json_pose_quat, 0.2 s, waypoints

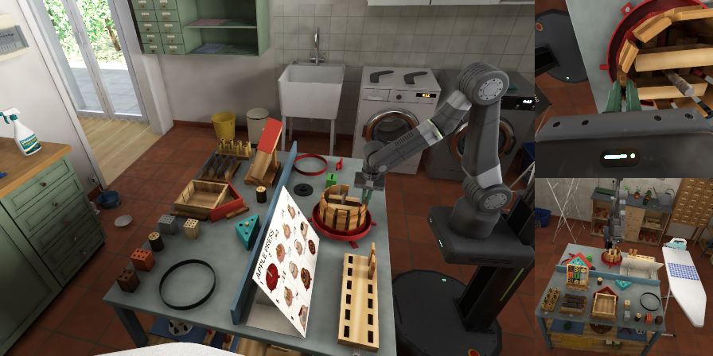R 469 -28 155, 0 0 -100, 99 -14 0, 7. Base. Camera 720 960 979, 12 -80 -59, -99 -12 -4
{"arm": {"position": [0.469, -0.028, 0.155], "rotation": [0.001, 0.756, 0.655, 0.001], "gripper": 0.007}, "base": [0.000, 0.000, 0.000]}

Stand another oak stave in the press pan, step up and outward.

{"arm": {"position": [0.470, -0.028, 0.150], "rotation": [-0.001, 0.756, 0.654, 0.004], "gripper": 0.000}}
